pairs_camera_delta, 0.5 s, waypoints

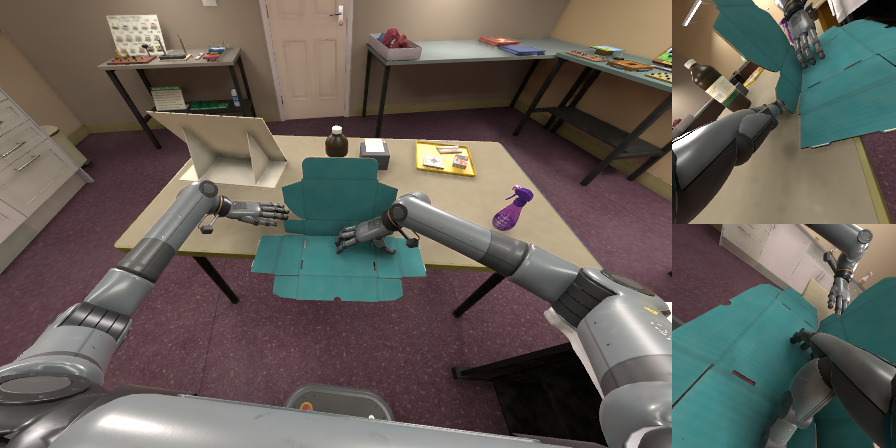R 92 89 711, 0 67 75, -100 -7 6, 96, tips 17 -37 106, 32 130 106, 6 134 105, -21 131 104. L -258 18 766, 13 60 79, -90 40 -16, 28, tips 58 -103 74, 33 -143 97, 6 -153 101, -22 -144 97. Base. Head 6 49. Camera 1310, 0 -66 -75

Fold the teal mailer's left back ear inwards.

R: position x=+2 y=+10 z=+9 rotation rx=-0.9 ry=+0.8 rz=-0.7 thumb thumb_x=+0 thumb_y=+0 thumb_z=+1 index index_x=+0 index_y=-1 index_z=+0 middle middle_x=+0 middle_y=-6 middle_z=+5 ring ring_x=+0 ring_y=-1 ring_z=+1 | L: position x=+12 y=+1 z=+6 rotation rx=+0.0 ry=+3.1 rz=+4.4 thumb thumb_x=-1 thumb_y=+0 thumb_z=+0 index index_x=+0 index_y=+1 index_z=+0 ring ring_x=+0 ring_y=+0 ring_z=+0 | base forward=+0 left=+0 turn_left=+0.1 | head pan=-0.1 tilt=+0.0
